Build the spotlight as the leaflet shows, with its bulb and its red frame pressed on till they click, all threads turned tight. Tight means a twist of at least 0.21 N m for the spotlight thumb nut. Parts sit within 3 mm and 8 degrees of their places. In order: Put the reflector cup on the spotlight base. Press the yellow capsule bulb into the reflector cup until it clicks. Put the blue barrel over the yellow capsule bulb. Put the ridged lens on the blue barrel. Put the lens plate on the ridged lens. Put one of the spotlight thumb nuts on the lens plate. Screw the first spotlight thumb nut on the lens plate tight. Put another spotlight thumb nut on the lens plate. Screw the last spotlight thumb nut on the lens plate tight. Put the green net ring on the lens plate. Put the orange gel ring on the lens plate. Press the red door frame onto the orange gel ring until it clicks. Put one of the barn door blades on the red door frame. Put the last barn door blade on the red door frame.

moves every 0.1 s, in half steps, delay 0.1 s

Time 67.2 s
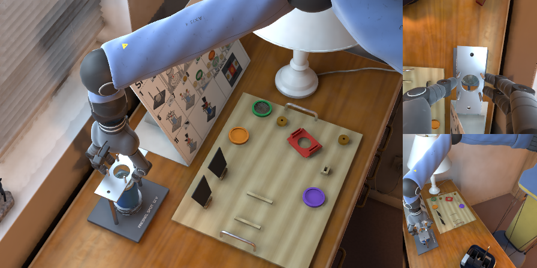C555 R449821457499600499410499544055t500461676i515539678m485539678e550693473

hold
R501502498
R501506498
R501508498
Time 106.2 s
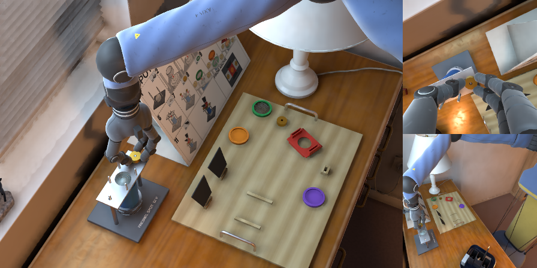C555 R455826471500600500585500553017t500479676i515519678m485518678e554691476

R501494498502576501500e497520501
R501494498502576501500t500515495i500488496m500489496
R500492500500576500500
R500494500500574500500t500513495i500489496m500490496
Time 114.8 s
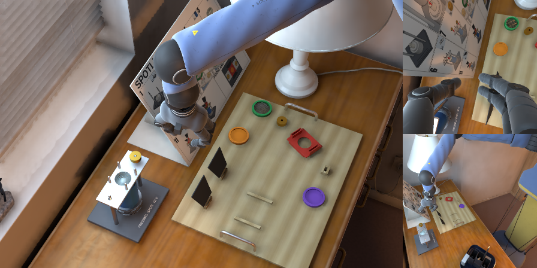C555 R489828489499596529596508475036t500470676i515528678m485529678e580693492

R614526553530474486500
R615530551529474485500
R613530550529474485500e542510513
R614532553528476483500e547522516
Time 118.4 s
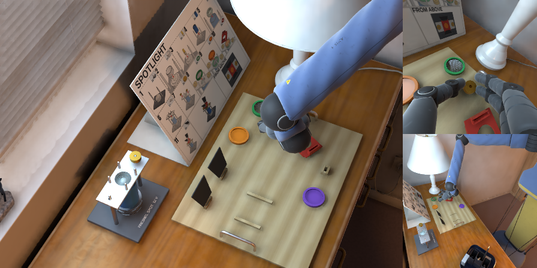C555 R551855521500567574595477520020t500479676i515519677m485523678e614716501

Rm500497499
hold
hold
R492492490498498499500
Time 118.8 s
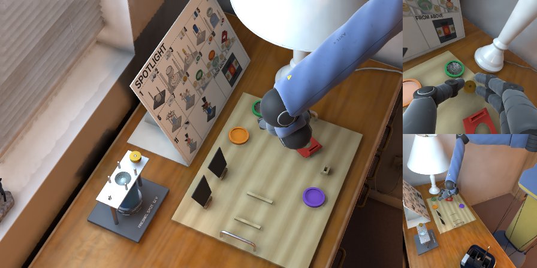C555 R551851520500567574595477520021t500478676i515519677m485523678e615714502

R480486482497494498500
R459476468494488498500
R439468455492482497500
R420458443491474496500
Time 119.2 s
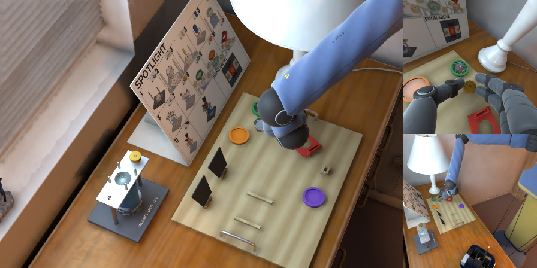C555 R547849517497569572594477525021t500478676i515519677m485523678e614713502

R408454433491470496500
R398450429489468498500e472466499
R398452426491466499500
R398450429491466499500
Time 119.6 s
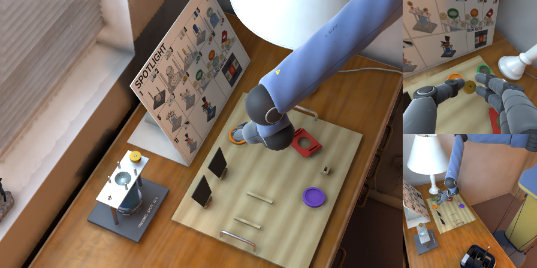C555 R530842506487573567587477542021t500478676i515519677m485523678e609708501

R399452427493466500500t500503499
R398450429494466501500m500496499
R399452427496466502500t500504499i500499500e470476495
R399452427496464502500t500504499m500495499e471474490
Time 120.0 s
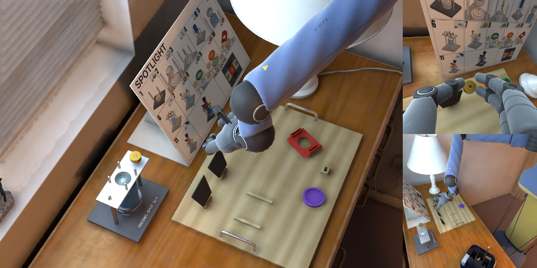C555 R508832491473576558574478563021t500478676i515519677m485523678e602702500

R398450429498464503500i500498500e472476491
R398450429499466504500t500504499e469482492
R399452427501466506500m500494499e466484490
R398454429503466507500t500504499e464484489
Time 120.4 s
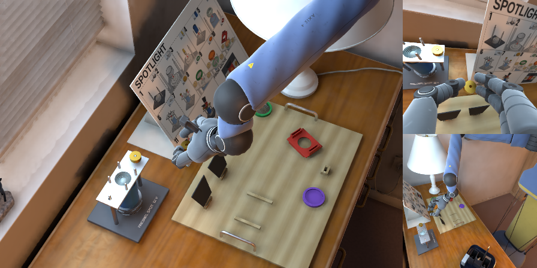C555 R486823476458577549556480580019t500479676i515518677m485523678e593697498

R398452429502464508500i500499500e469482489
R398456429503464509500e467486488
R399462427505466510500e462494485
R403470432507470512500t500505499m500493498e457498482
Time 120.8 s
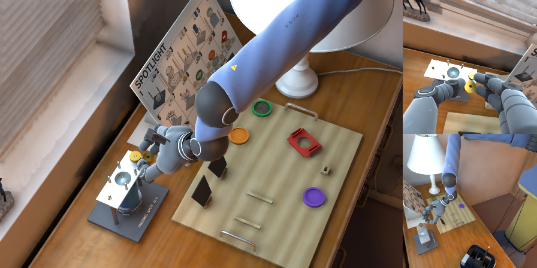C555 R462813460443574537533480592018t500479676i515517677m485523678e584694494

R415490440506472509500e457504482
R432516451506476509500
R451538466505484508500
R477546480501492506500
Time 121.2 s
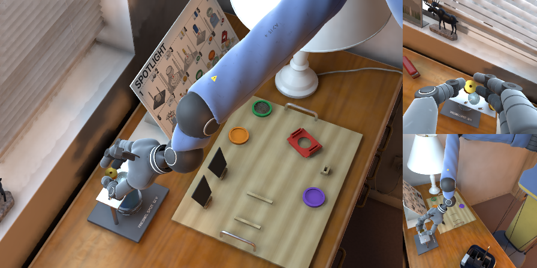C555 R443810447433568528516476596018t500479676i515517677m485523678e573693489

R493534493
R504518501
Rt500504499
Rt500502499i500501500m500494498
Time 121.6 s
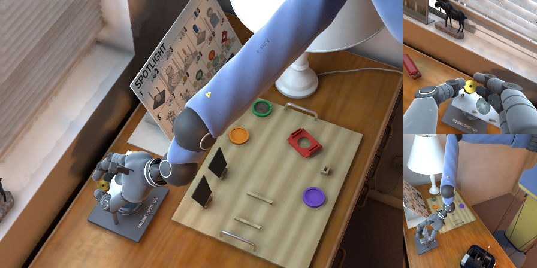C555 R440818445430567526513476596018t500479676i515517677m485523678e570698487

R501498498500498500500
Rt500502499
Rm500495499
R502498497
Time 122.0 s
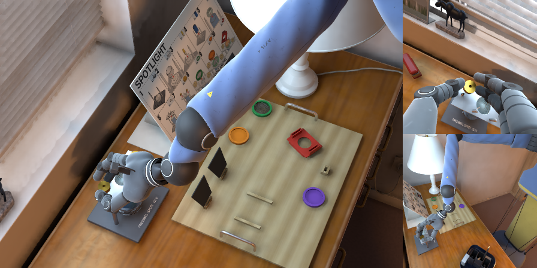C555 R440818445430567525512476596019t500478677i515517677m485523678e571698487

R507502493
R510506488
R512510486
R512510486
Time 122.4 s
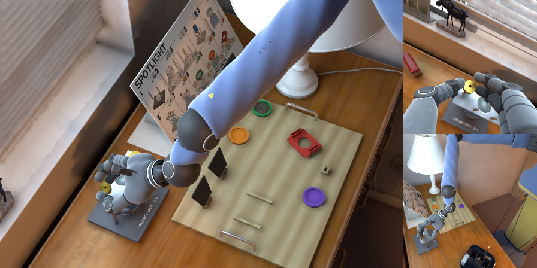C555 R441819444430567525512476596019t500478677i515517677m485523678e571699487

R509506489
hold
hold
hold
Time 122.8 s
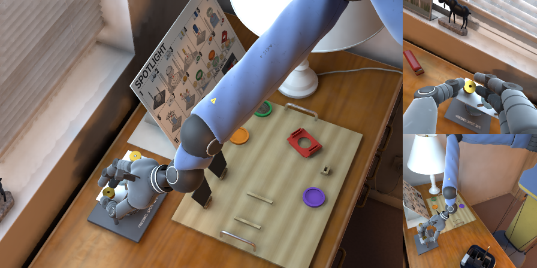C555 R442821442430567525512476596019t500478677i515517677m485523678e571700487

R501496498503498499500
hold
R499502497
R501508496
R502512497
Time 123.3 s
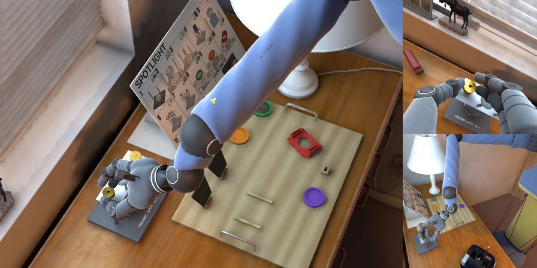C555 R442821442430567526511475596019t500478677i515517677m485523678e571700487

R501510498
R501506498
hold
hold
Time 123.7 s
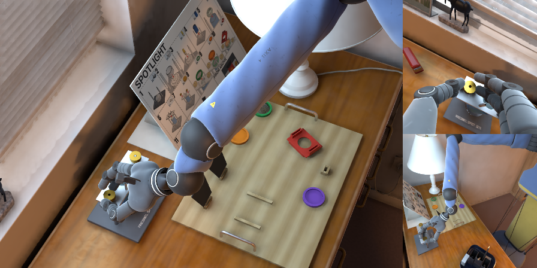C555 R442824442430567525511475596019t500478677i515517677m485522678e570701487

hold
Rt500502499m500498499
Rt500501500m500500501
Rt500498500i500502500m500502500
Rt500497500i500503500m500503500
Rt500496500i500505500m500504499
Rt500495500i500506501m500504500
Ri500506501m500502500
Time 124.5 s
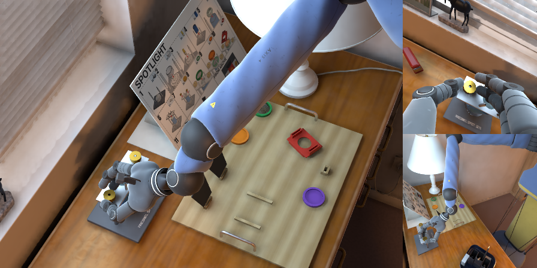C555 R442824442430567526511475596025t500475677i515520677m485525678e570701487

Ri500505501
hold
hold
hold
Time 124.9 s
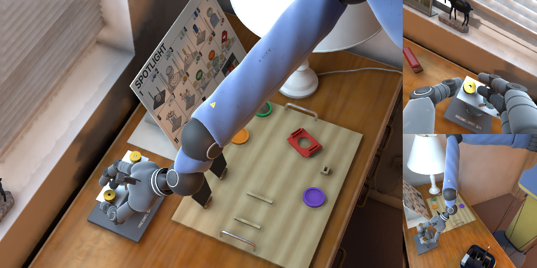C555 R442824442430567526511475596033t500472677i515527678m485527678e570701487

Ri500501500
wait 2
R501486498
R501474498498502499500
R499468497483516496500
R499470497464532493500
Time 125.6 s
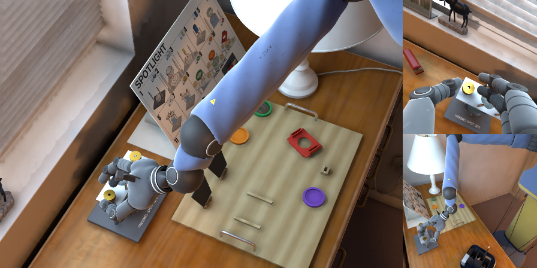C555 R442822442430567526512476596033t500472677i515527678m485527678e571700487

R498478499449548491500
R497486501444558487500t500498500i500502500m500501500e488516492
R498492499445564486500e475514484
R497494498449566483500t500499500i500501500
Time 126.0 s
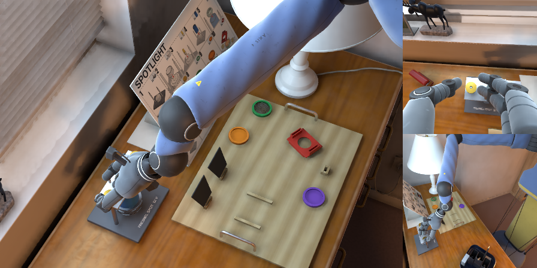C555 R442818443444580520546509588034t500471677i515528678m485527678e571702487

R498496499456562483500
R499496497462556485500
R499496497469550485500
R498496499474548485500
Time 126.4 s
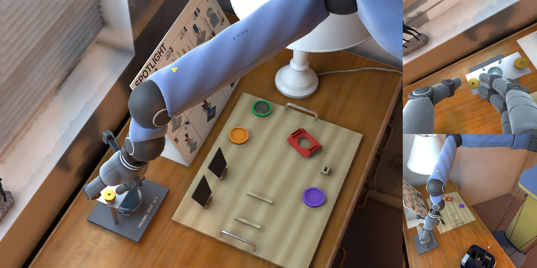C555 R442818443460591514579526555036t500470677i515529678m485528678e566705484

R497498498473558483500
R498500499471568479500
R498500499473576475500
R498502499476576475500e436510451
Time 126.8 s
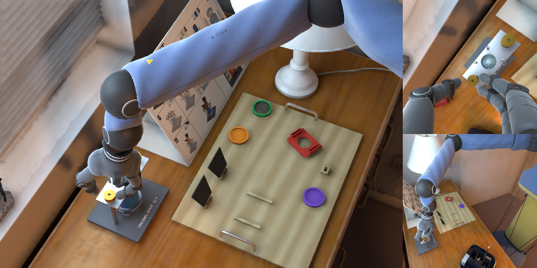C555 R442819443478597508597521510036t500470677i515528678m485528678e559708479

R498502496480570475500e433484449
R498500499486562477500e433462449
R498498499492546483500e446460458
R501500498496528488500e460472467
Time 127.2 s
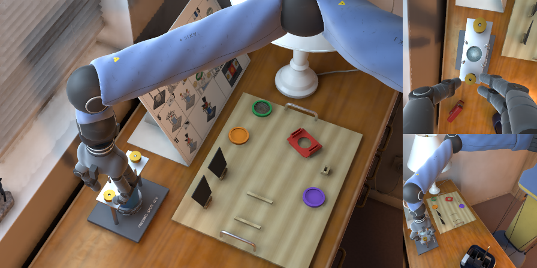C555 R442820443497600501592504461036t500470677i515528678m485528678e547705470

hold
hold
R501500498
hold
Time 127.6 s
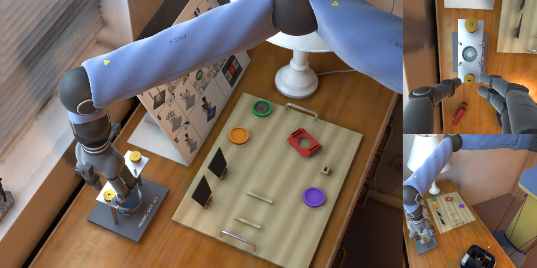C555 R442820443500600500589500454036t500470677i515528678m485528678e543701467

hold
R502506497502502501500e494500494
R505516496e494502494
R509518494e490502493
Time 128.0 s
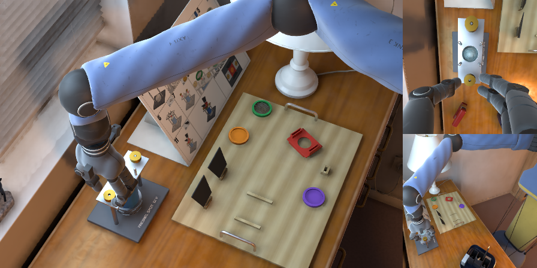C555 R442821443500600500588500453036t500470677i515528678m485528678e543701466

R510514495e493500496
R520506506e509498508
R532500514
R541498510
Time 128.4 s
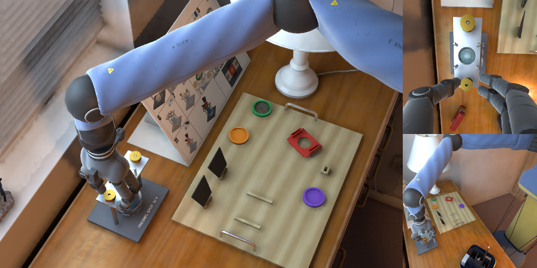C555 R444824443500600500588500453037t500469677i515528678m485528678e543700467

R543496497
R538496482t500505499
R531496468
R515496455t500506498
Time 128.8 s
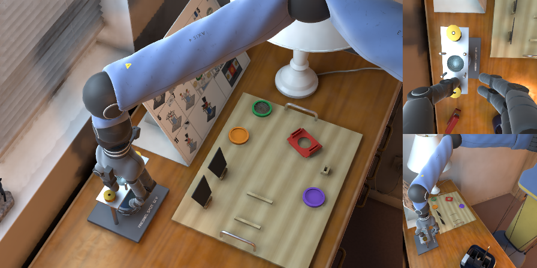C555 R453825444499600501588501453038t500468677i515528678m485528678e550699473

R498496451t500504499
R482496455
R471498467t500498501
R463500483t500497501
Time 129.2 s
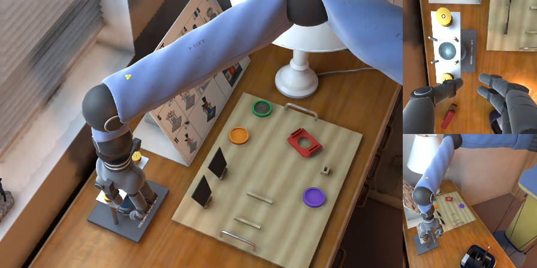C555 R452824435500600500588500453031t500475675i515528678m485528678e548700471

R461498498t500495501
R467498514t500493502
R474498529t500492502
R488498537t500492502
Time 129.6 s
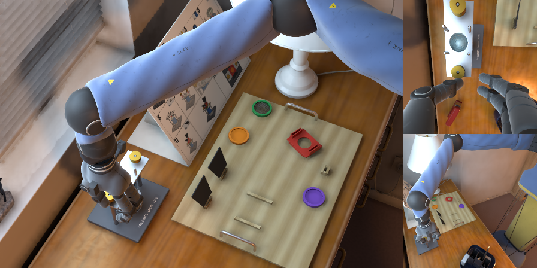C555 R444825435500600500589500454032t500474676i515528678m485528678e542701466

R503498543t500494501
R519496536
R530496527
R538496511t500501500e522496521
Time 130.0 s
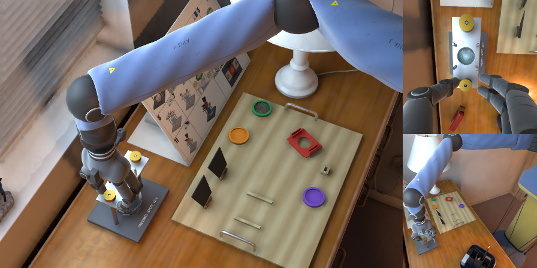C555 R445825444500600500588500453040t500466677i515528678m485528678e544701467

R540496497t500503500
R534496481
R528498468t500506499
R516498458t500507499
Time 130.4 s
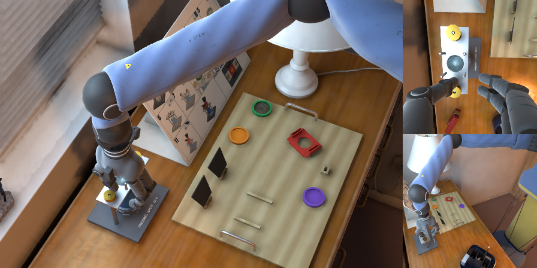C555 R453825444500600501588501453042t500464678i515528678m485528678e550699473

R500496452t500506499
R481496449
R469496460t500499500
R461498479t500497500
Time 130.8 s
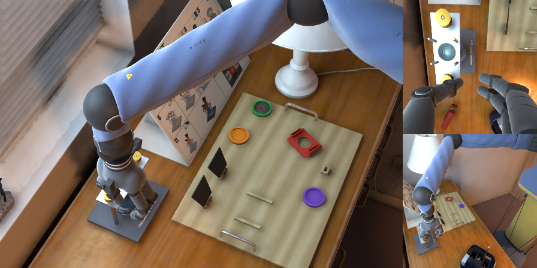C555 R452825436500600501588501453031t500475676i515528678m485528678e548700471

R461498498t500496501
R466498516t500495501
R474498529t500493502
R488498537
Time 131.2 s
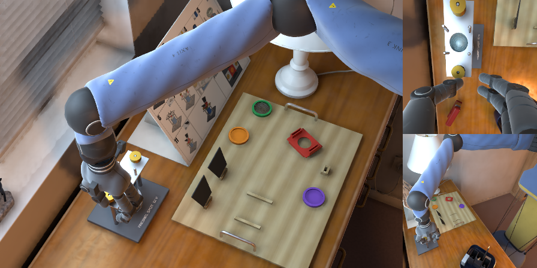C555 R444825436500600500589500454032t500474676i515528678m485528678e542701466

R502498542t500494501
R507498526
R506496509
Rt500502500
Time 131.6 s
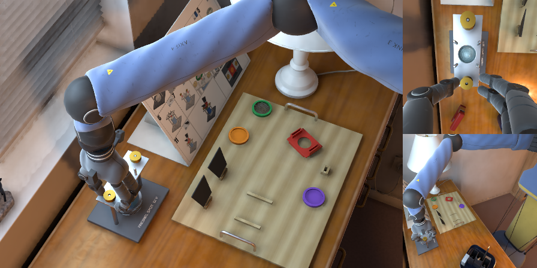C555 R444825443500600500588500453039t500467677i515528678m485528678e543701466

Rt500503500
Rt500504500
Rt500504499
R508498503
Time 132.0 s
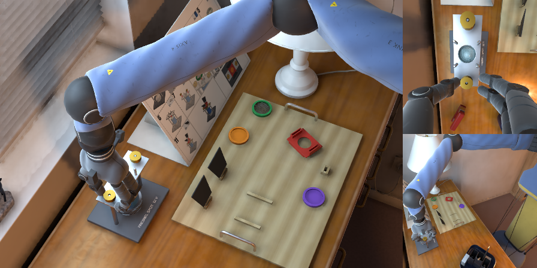C555 R444825442500600500588500453038t500468677i515528678m485528678e543701467

R520496513t500504499
R533496515
R542496506t500505499
R543498490e521498519
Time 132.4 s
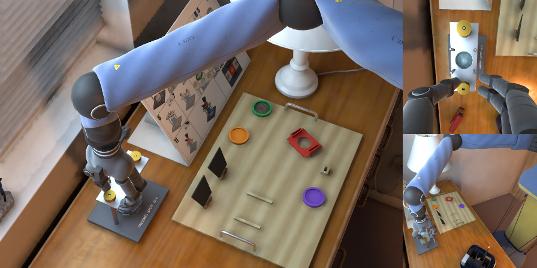C555 R448825445500600500588501453039t500467677i515528678m485528678e546700469

R536496474t500506498
R523496460t500507498
R506496454
R489496455
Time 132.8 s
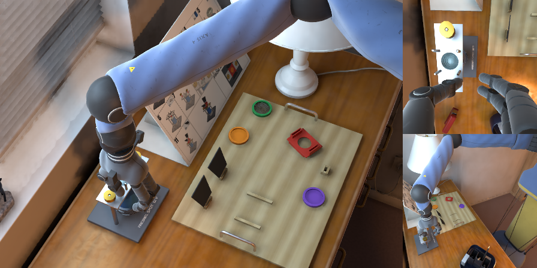C555 R454825441500600500588501453032t500474675i515528678m485528678e550699473

R476498463t500499500
R469498478t500497501
R465498491t500495502
R465496506t500494502
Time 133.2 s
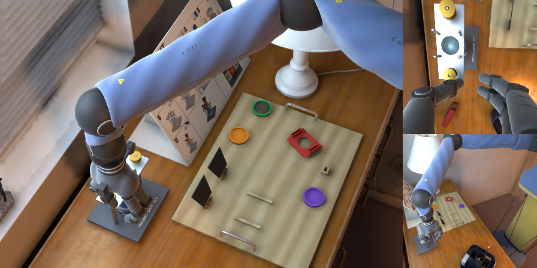C555 R450825434500600500588500453030t500476675i515528678m485528678e545700469

R470498521t500492502
R480498535t500491502
R494498542t500491502
R511498541
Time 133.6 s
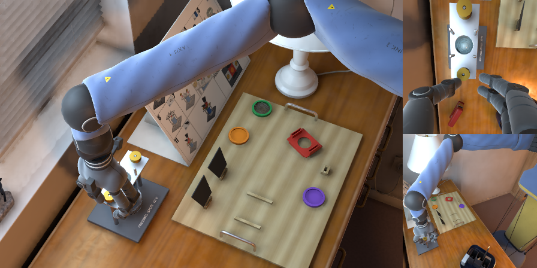C555 R443825439500600500589500454037t500469677i515528678m485528678e541701465

R526498534
R535496520t500501500
R540494505t500503500
R538496489t500504499
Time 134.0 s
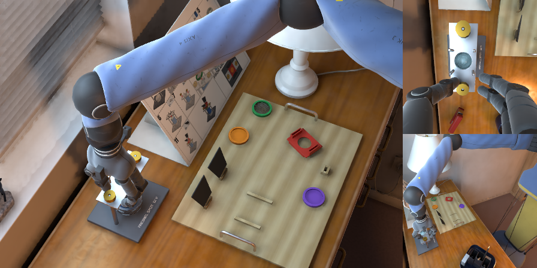C555 R447825445500600500588500453040t500466677i515528678m485528678e546700470

R534498474t500506499
R522498462t500507499e500498500
R507496452t500507499e488502490
R490496450t500504499e475506479
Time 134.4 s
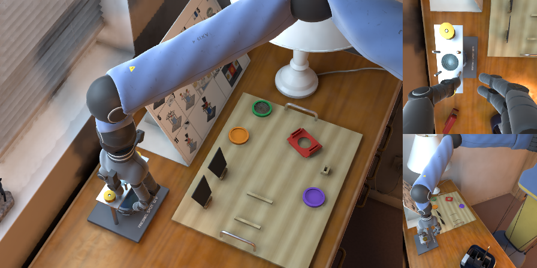C555 R455825442500600501588501452035t500471677i515528678m485528678e550700473

R475496458
R464498474t500497500
R461498491t500496501
R464498508t500495501
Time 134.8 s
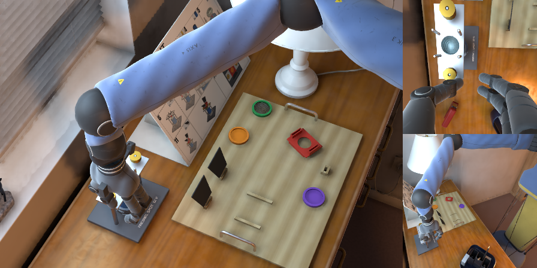C555 R450825434500600500588500453031t500475675i515528678m485528678e545700469

R470496521t500493502
R481498533t500492502
R494498542t500493502
R511498541t500495501
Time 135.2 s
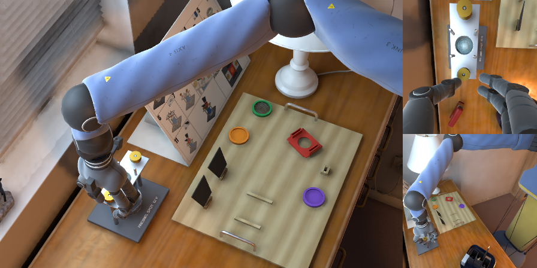C555 R443825439500600500589500454037t500469677i515528678m485528678e541700465

R526498534t500499500
R536496518
R538496503t500503499
R538496489t500504499
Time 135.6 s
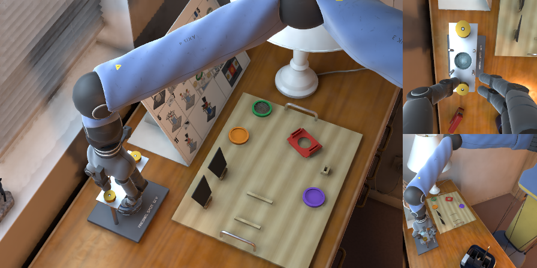C555 R448825445500600500588500453041t500465677i515528678m485528678e546700470

R534496474t500506499
R522496462
R506496454t500505499
R490496450t500505499
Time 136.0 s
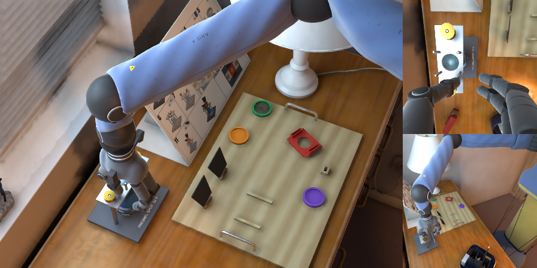C555 R455825442500600501588501452036t500469677i515528678m485528678e551700473

R475496455
R465498473t500497501e461502468
R462500489
R464498508t500495501
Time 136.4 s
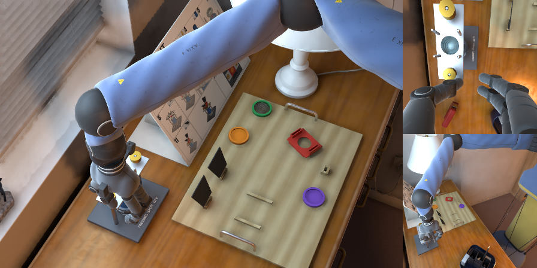C555 R450825434500600500588500453031t500475675i515528678m485528678e545700469

R470496524t500494502
R480496535t500493502
R494498542t500494502
R503498535t500496501
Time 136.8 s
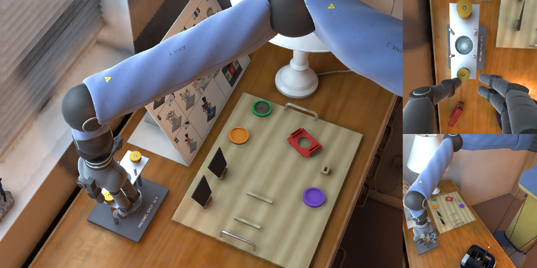C555 R443825439500600500589500454037t500469677i515528678m485528678e541700465

hold
R503496502t500501500
Rt500502499
Rt500503499
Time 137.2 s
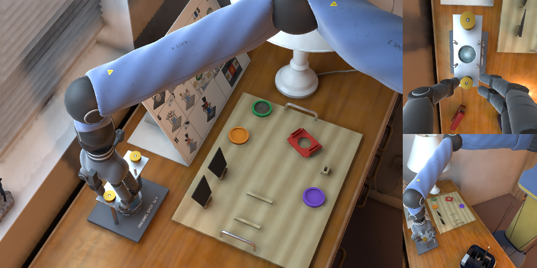C555 R444825443500600500588500453039t500467678i515528678m485528678e543700466

Rt500503499
R503496499t500503499
R514496507t500503499
R528496516t500504499
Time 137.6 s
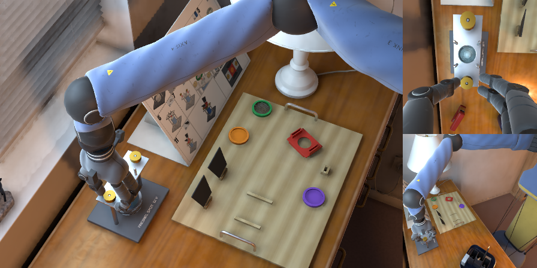C555 R444825443500600500588500453038t500468677i515528678m485528678e543700466

R538496511
R542496498t500505499
R538496482t500506499
R531496468
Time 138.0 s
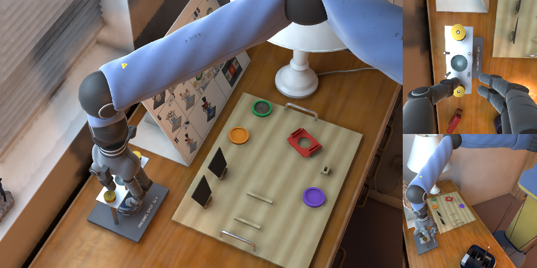C555 R451825445499600501588501453038t500468677i515528678m485528678e548700472

R517498456t500506498
R500498452t500503499
R482496455t500500499
R471498467t500498501
